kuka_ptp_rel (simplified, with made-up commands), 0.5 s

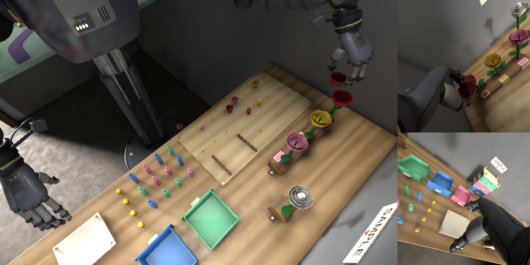R joints 43 82 -63 133 -141 59 -117, 430 -310 214, 0 0 -100, 100 0 0, 96, tips 15 -12 123, 21 106 124, 4 106 125, -13 107 122, -28 104 102. L joints 27 54 0 75 58 -71 -14, 571 549 231, 0 -1 -100, -100 3 0, 34, tips 15 -22 124, 24 -70 125, 6 -70 125, -10 -43 56, -22 -42 51. Torso joints 820. Base. Camera 772 -32 742, -48 21 -85, 54 84 -10

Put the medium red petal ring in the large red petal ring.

R: PTP_REL {A1 0.02, A2 -0.06, A3 0.00, A4 -0.03, A5 0.01, A6 0.05, A7 -0.02}
L: PTP_REL {A1 4.93, A2 -0.53, A3 -1.59, A4 -7.10, A5 0.40, A6 0.38, A7 -4.88}
L: GRIP(18.8)
